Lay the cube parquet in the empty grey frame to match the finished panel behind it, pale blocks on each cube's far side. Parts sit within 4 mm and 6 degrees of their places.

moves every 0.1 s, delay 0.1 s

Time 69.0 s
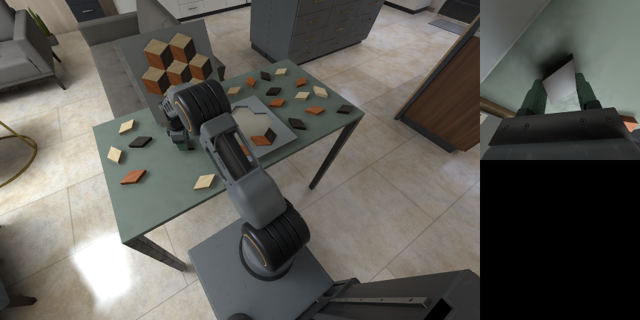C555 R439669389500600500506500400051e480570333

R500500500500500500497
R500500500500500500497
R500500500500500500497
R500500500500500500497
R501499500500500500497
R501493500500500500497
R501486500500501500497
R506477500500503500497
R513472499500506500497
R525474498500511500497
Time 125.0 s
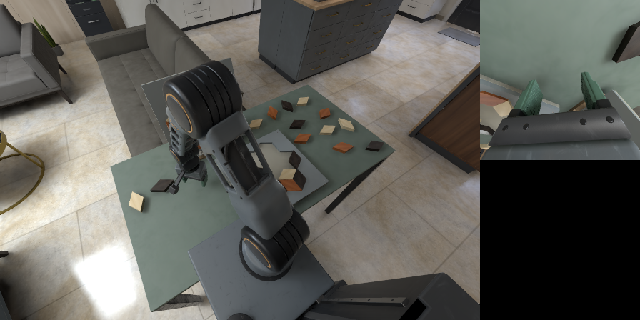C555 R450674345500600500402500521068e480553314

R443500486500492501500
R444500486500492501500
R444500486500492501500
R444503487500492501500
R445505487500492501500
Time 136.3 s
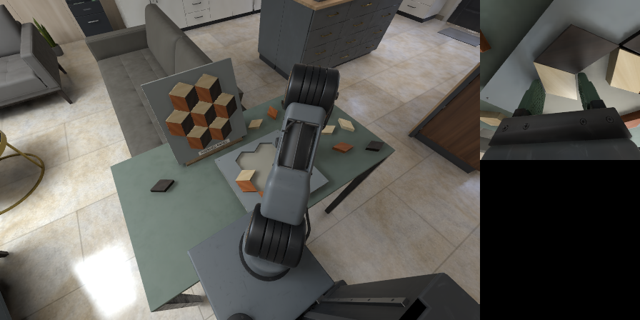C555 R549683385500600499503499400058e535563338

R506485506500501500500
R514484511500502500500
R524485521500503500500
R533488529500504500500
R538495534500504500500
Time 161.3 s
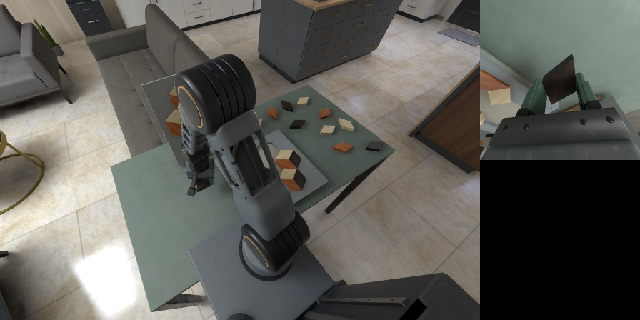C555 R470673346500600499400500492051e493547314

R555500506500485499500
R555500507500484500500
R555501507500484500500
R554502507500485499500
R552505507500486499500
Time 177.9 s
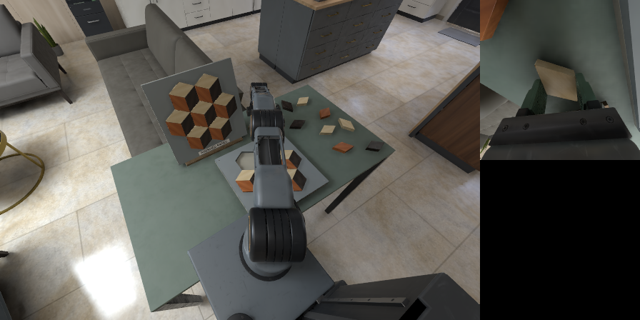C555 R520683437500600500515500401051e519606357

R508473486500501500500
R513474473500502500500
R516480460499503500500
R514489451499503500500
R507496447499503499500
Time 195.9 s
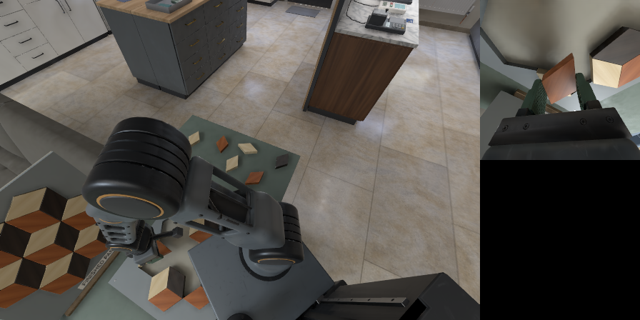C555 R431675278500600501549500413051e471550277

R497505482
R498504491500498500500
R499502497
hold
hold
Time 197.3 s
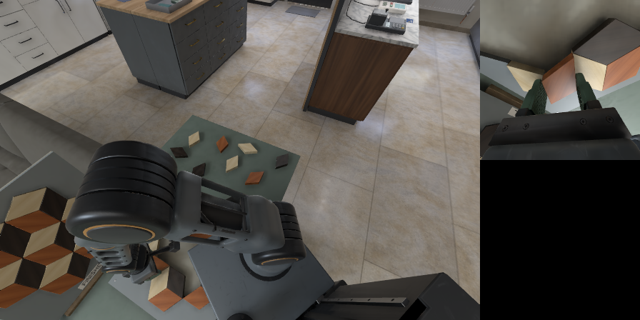C555 R430679271500600501554500416051e467553275

R499506500
R499506499
R498505499
hold
R500501500
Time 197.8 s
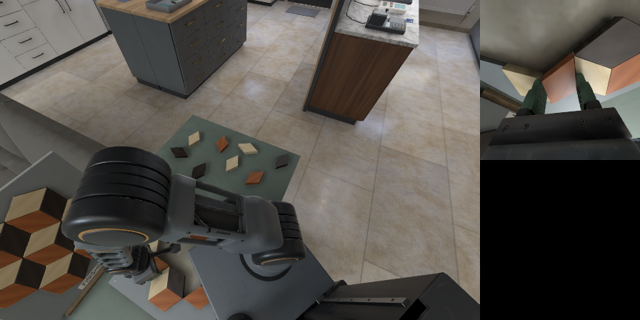C555 R429682271500600501554500416051e465555274

hold
R501500500
hold
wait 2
R500500500499500500517
hold
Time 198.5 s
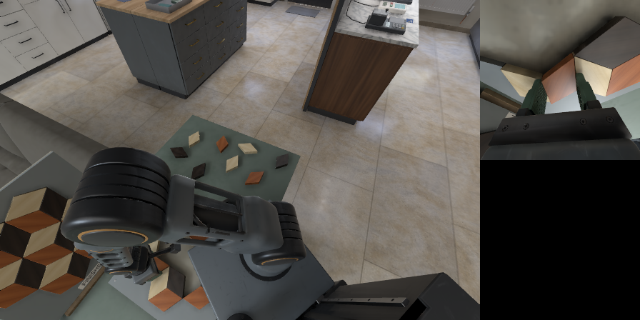C555 R429682271500600500554500416051e465555274

R500500500500500500500
hold
hold
hold
hold
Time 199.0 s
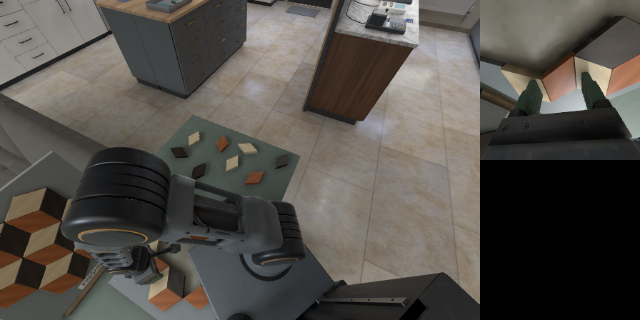C555 R429682271500600500554500416068e465555274

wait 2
R500496501
R500492502
R501487510
R503485520
R504486536500499500500
R504490548
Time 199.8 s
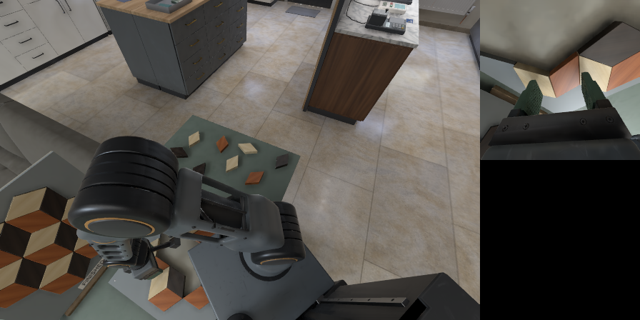C555 R430677277500600500554500416068e470551279

R505495555500498500500
R506498557
R506500558
R505500558501499500500
R505501559501498500500
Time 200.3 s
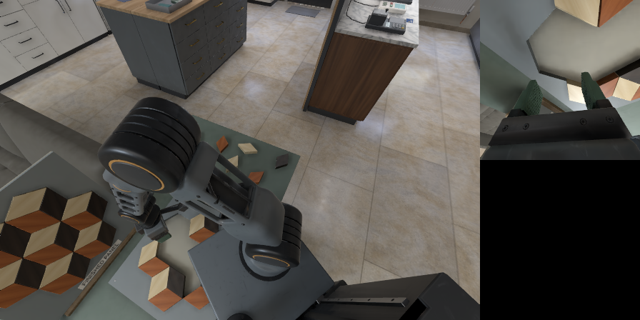C555 R433675305500600499556499417068e472551295

R506500559
R506500558501498499500
R506500558
R505501559500498500500
R505501558
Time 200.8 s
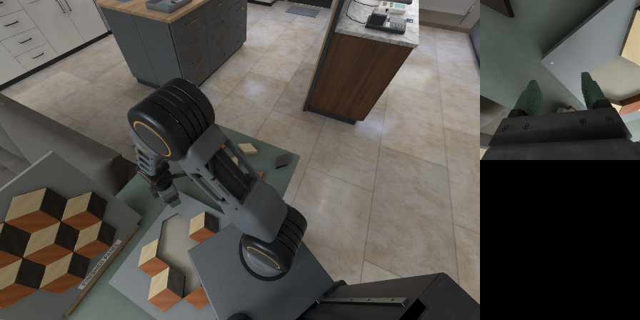C555 R436675338500600499559499419068e475555310

R505500558501498500500
R506500559
R506500559501498500500
R505500558
R505500558500499500500
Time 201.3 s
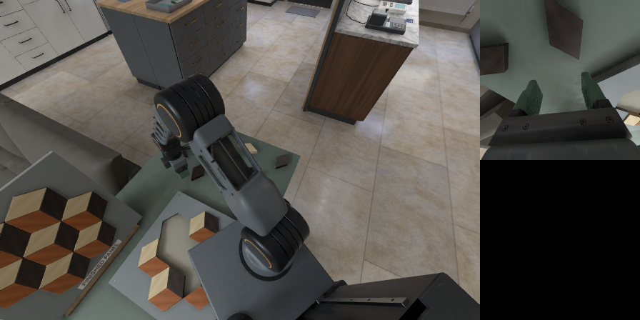C555 R439675368500600499561500421068e478563325

R505501558500499500500
R506503558501498500500
R506505557
R505509554501499500500
R504512551500499500500
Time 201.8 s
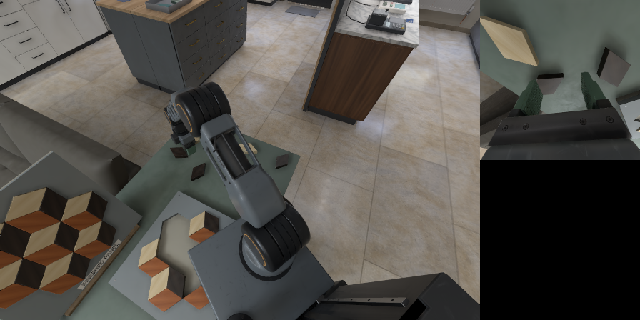C555 R441676395500600499563500422068e480579339

R504513541500499500500
R503512531501499500500
R501510519
R500508509
R500504503
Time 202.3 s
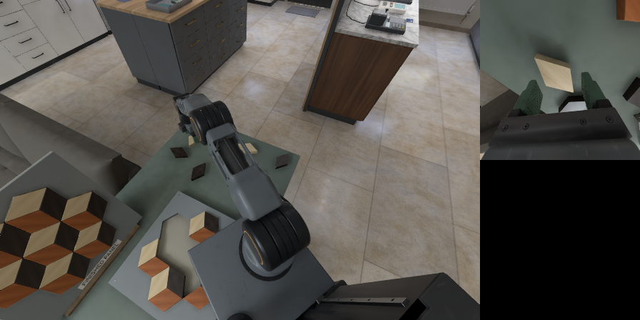C555 R443682412500600499564499423068e481595346

hold
hold
hold
hold
R499505500
R499510500
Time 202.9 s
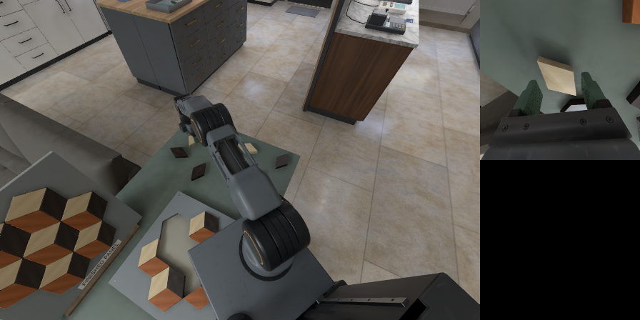C555 R443684412500600500564500423068e480596346

R500511500
R500506500
R500503500
hold
hold
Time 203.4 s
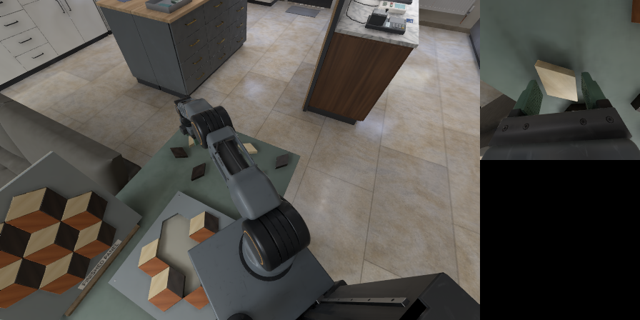C555 R443687412500600500564500423068e480599346

hold
R500500500500500500480
hold
hold
hold
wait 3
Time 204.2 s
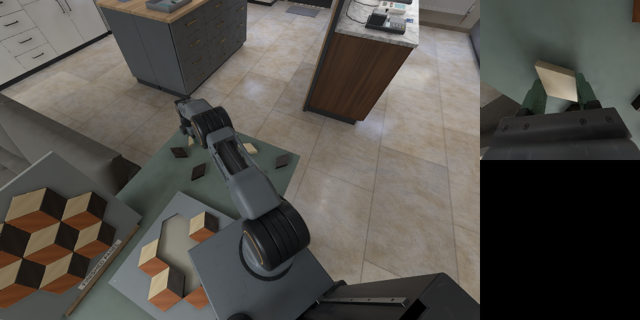C555 R443687412500600500564500423051e480599346

hold
R500493500500500500496
R500485499
R500476493
R499472484
R497474470500501500500
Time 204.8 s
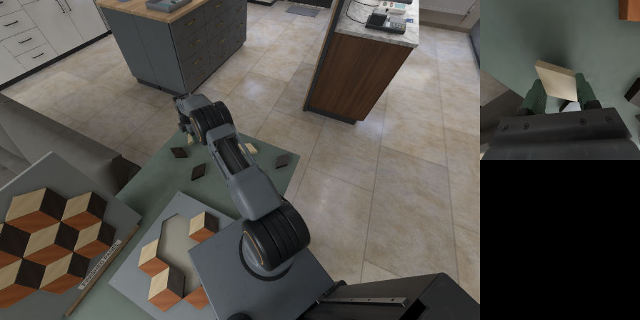C555 R442678409500600500564500423051e481589344

R496481458
R496489450499502500500
R497495447499502500500
R497499447499502500500
R496500446500502500500
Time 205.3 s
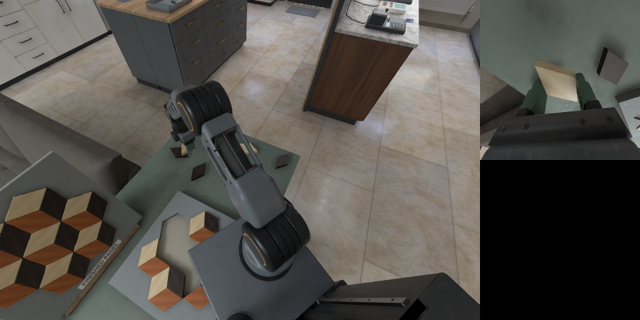C555 R440673382500600500561500421051e480569332

R496500446500502499500
R496500447499502499500
R496500447499502500500
R496500447
R496500447500502500500
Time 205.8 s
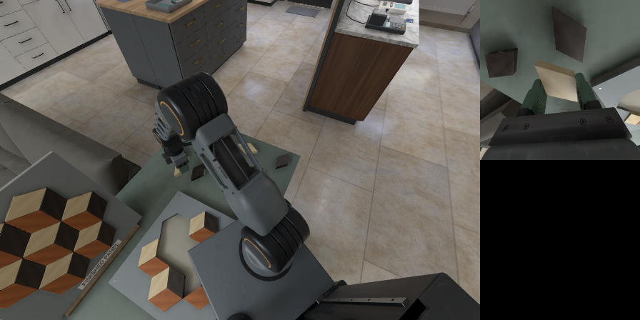C555 R439673357500600500559500419051e478558318

R496500448
R496500447499502500500
R496500447
R495501447499502500500
R496503448
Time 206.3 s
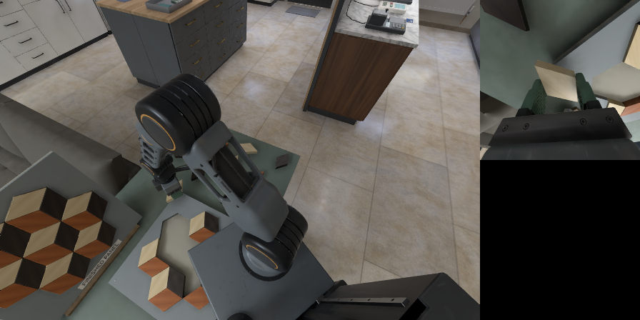C555 R437673329500600500556500417051e476552305

R496505450500502500500
R496506453
R497507461499501500500
R498507472499501500500
R499506483
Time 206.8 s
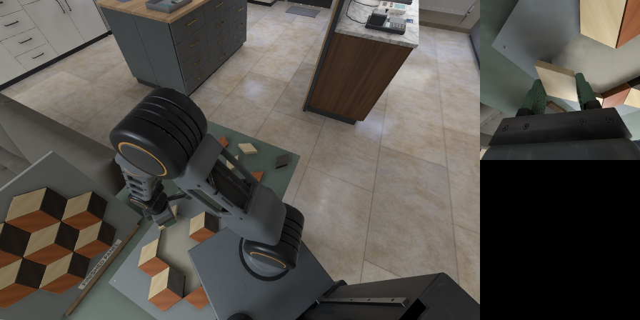C555 R435676307501600500554500416051e472551295

R499505492
hold
hold
R500499500
hold
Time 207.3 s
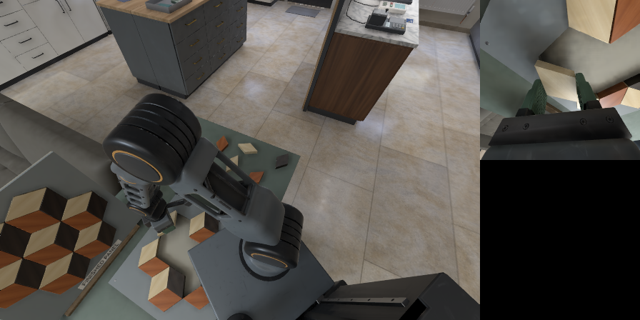C555 R435677305500600500554500416051e471551294

hold
hold
R500504500
R500507500
R500511500
R500512500
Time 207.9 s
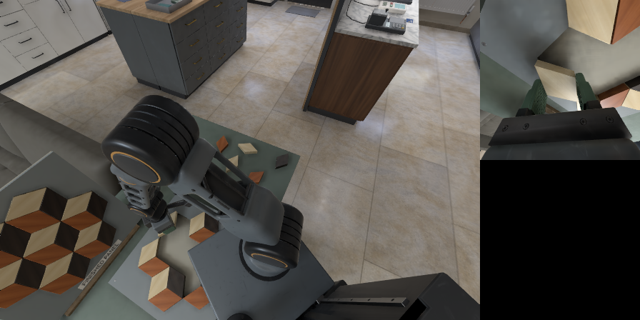C555 R435680305501600500554500416051e469553294

R499510501
R498507502501500500500
hold
R499501501
R499501501500500500500
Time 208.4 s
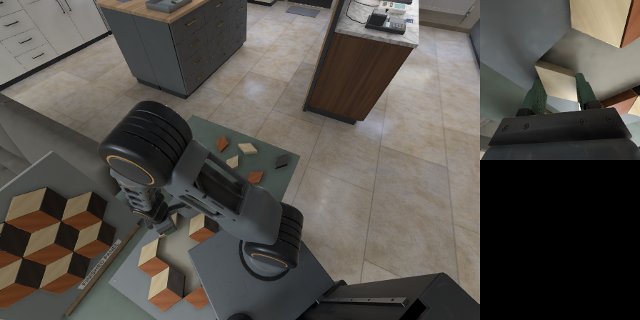C555 R434683305501600500554500416051e467555295

hold
R499500501
hold
R499500501500500500510
R499500501500500500507
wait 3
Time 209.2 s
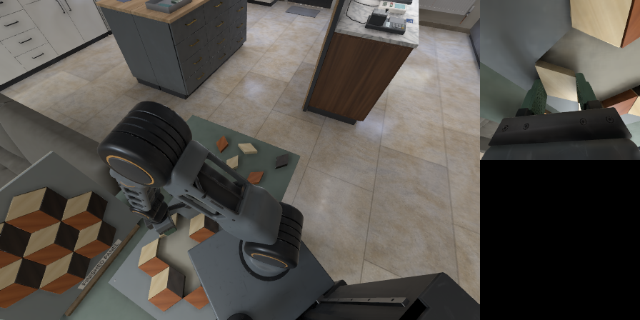C555 R434683306501600500554500416058e467556295

hold
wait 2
R500495500500500500510
R500490502
R500485509500502500500
R499483518500503500500
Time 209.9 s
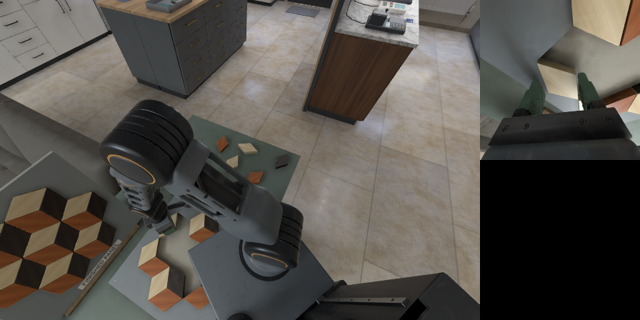C555 R434681306501600500554500416065e469553295

R497484532500505500500
R496488544500507500500
R496494551500509500500
R497498552500509500500
R496500553500509500500
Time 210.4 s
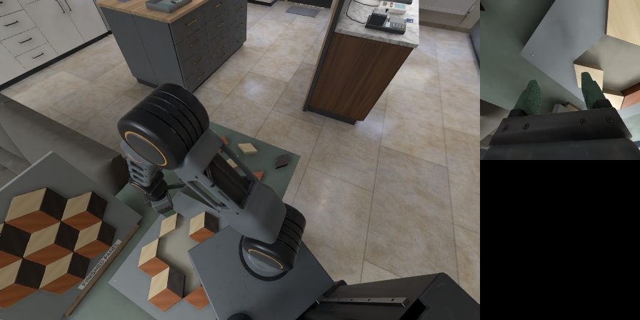C555 R432675329501600500542499409068e473554305

R496500554500509500500
R496500554501509500500
R496500553501509500500
R496500553501509500500
R496501553500509500500
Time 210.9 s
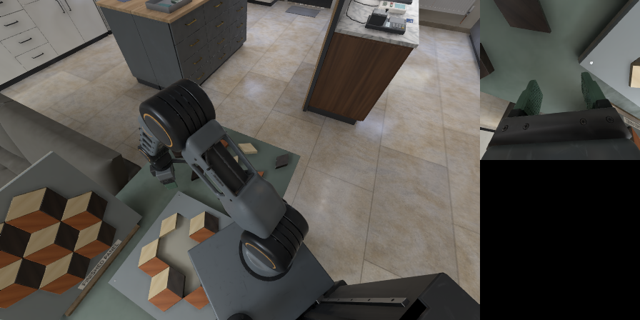C555 R430675354501600500528499404068e473562319

R496503552500509500500
R496505553500509501500
R496508551501509501500
R496511547501508500500
R497513538501506500500
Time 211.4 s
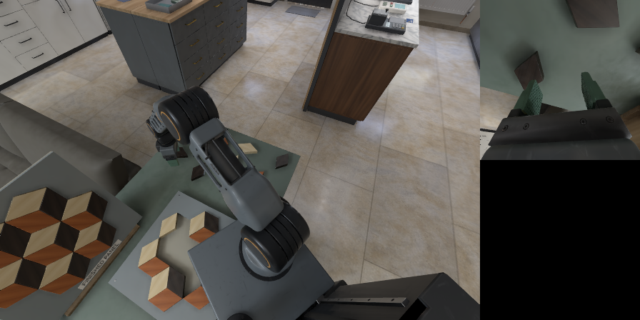C555 R428678383500600499511499401068e472577332

R498513528500505500500
R499510517
R499507508
hold
hold
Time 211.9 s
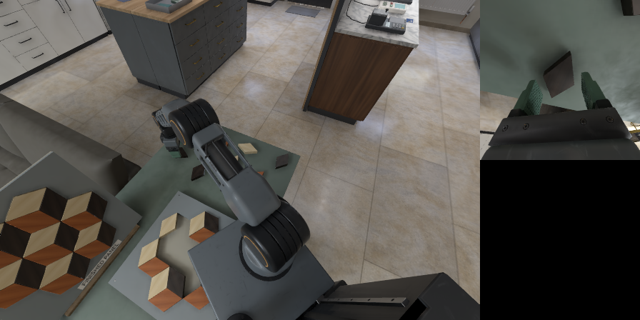C555 R428683391501600499507499400068e472586337

R500500500
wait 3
R499505500
R499510500
R499510500500501500500
R499506500
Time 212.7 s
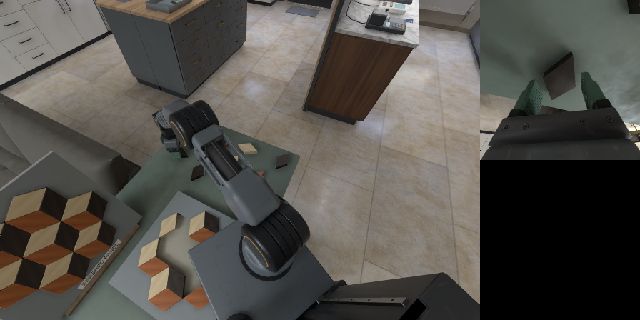C555 R427685391501600499507499400068e471588337

R500503500
hold
hold
hold
R500500500500500500480
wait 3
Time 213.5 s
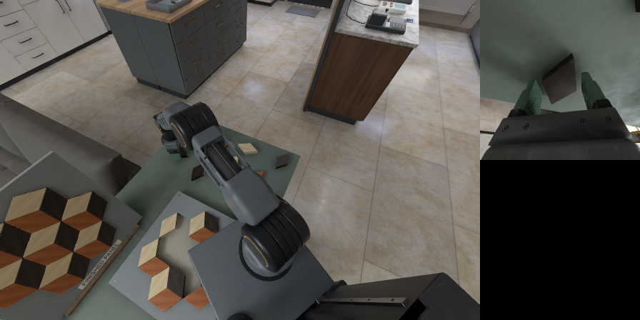C555 R427687391500600499506499400068e471589337

hold
hold
hold
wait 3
R500493500
R500485498
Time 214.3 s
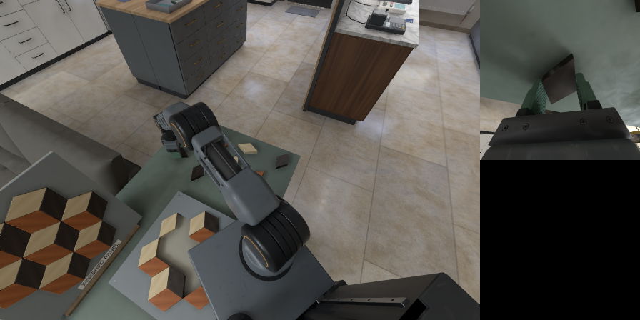C555 R427686391500600499506499400051e471588337

R502476493500501500500
R504472484500503500500
R507474470500505500500
R510481457500507500500
R512489450500509500500
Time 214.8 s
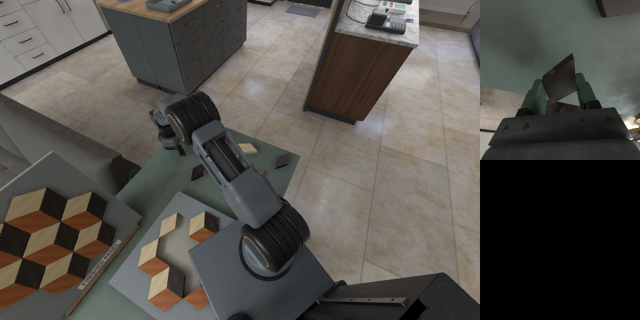C555 R429675382500600500501500400051e474572329

R512496447500510500500
R512500447499510500500
R513500446499510499500
R513500447499510499500
R513500447500509500500
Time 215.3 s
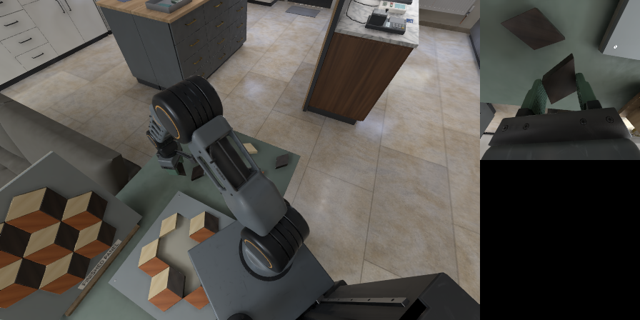C555 R436673355501600500483500401051e477557316

R512500446500509500500
R512500447499510500500
R512501447499510500500
R513503447500510500500
R512505448500509500500
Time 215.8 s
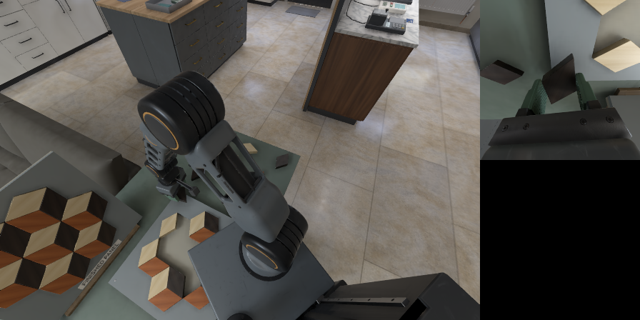C555 R442673327500600500466500406051e478549303

R511506453499508500500
R509507461499507500500
R507507471499505500500
R504506482499503500500
R502504492
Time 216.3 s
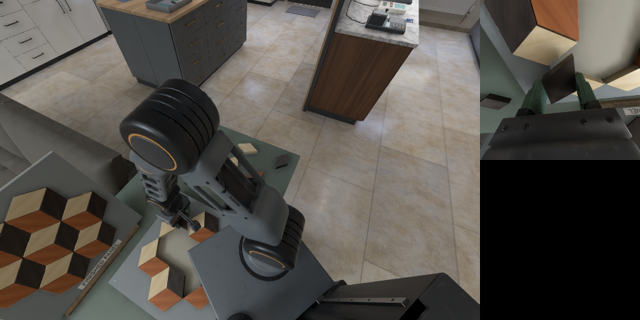C555 R447676307501600500455500411051e477548295

hold
hold
hold
hold
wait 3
R500502500
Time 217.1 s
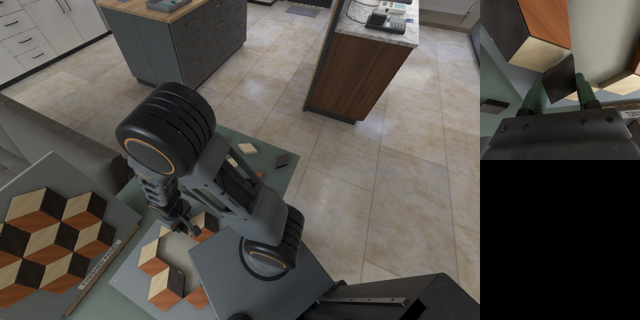C555 R448677306500600499454500411051e476548295

R500504499
R500506499
R500506500
R500507500
R500507500
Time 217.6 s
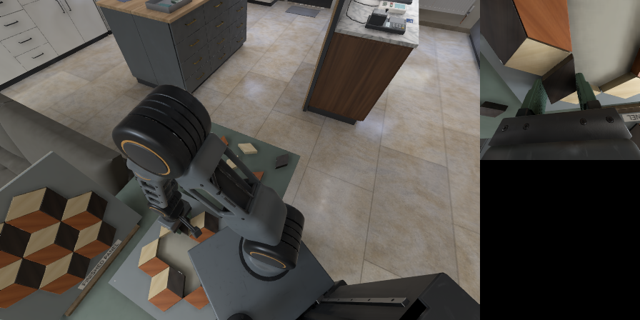C555 R448680306501600499454500411051e474550296

R500506501
R500504502
R500502502
R500501500
hold
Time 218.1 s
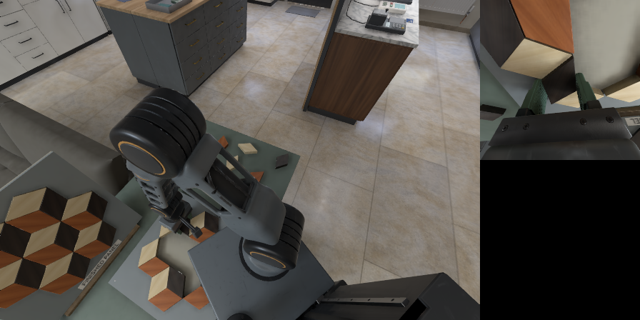C555 R447682306500600499454500411051e472551297

hold
hold
R501500500501500500517
hold
R500500500
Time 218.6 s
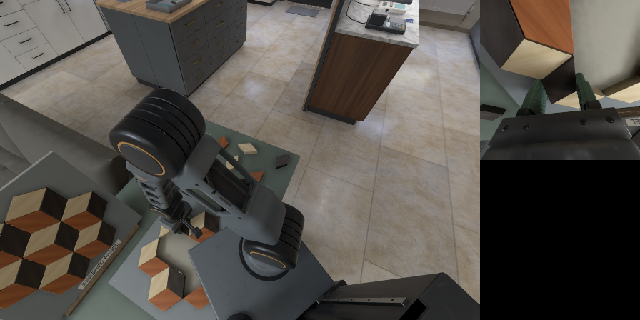C555 R448682306500600500454501411055e472551297

hold
hold
hold
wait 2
R500496500
R501492502
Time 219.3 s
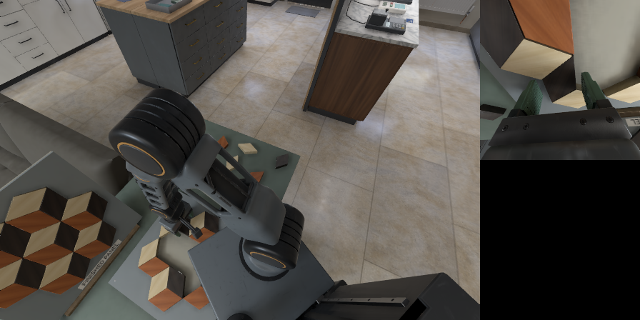C555 R448682306500600500454501411068e473551296

R503487509500502500500
R506485519500504500500
R510486533500507500500
R514490544500509500500
R516495551500510500500
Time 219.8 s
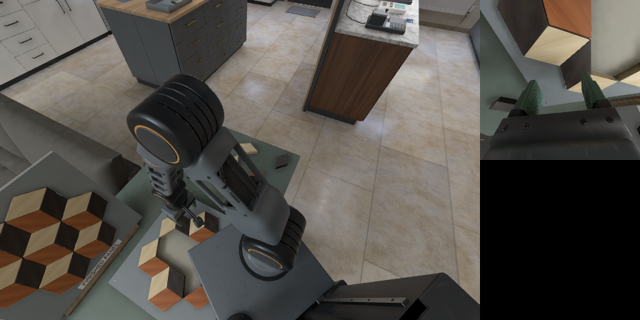C555 R452675321500600500445500417068e480547301

R517498554500510500500
R517500554500510499500
R517500555500511499500
R517500555501511500500
R517500554501511500500
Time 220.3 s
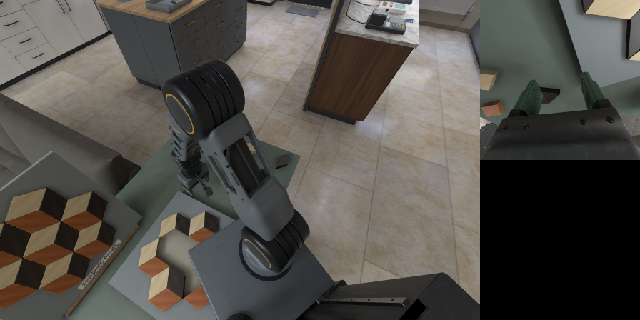C555 R460674346500600499432500427068e487550315

R517501554500510500500
R517501555500510500500
R517501554501511500500
R516500554501511499500
R516502554501510499500
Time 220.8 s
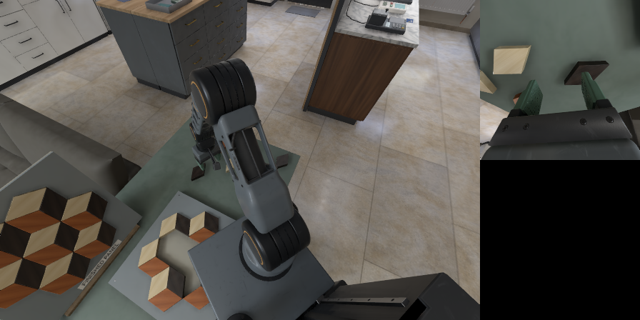C555 R469675374500600499419500441068e492557329

R516505554501510500500
R516509552500510500500
R515512548500510500500
R512513538501508500500
R509512528501506500500
